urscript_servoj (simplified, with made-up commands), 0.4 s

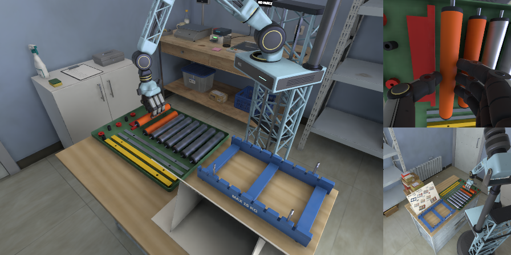R joints 26 48 20 106 -18 34 -114, 678 -86 70, -6 10 -99, -47 87 11, 24, tips 0 -22 174, 30 25 177, 0 26 177, -30 26 177. Torso joints 626. Base. Camera 859 931 715, -30 -74 -60, -93 38 0
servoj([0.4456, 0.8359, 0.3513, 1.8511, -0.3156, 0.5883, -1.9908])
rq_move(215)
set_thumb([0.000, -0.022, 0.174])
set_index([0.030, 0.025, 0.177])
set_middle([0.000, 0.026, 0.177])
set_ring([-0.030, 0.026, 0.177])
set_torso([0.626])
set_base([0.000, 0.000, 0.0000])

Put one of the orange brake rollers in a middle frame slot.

servoj([0.4481, 0.6662, 0.4049, 1.9063, -0.2449, 0.6969, -1.9881])
rq_move(240)
set_thumb([0.000, 0.001, 0.164])
set_index([0.030, 0.011, 0.173])
set_middle([0.000, 0.011, 0.173])
set_ring([-0.030, 0.011, 0.173])
set_base([0.000, 0.000, 0.0005])
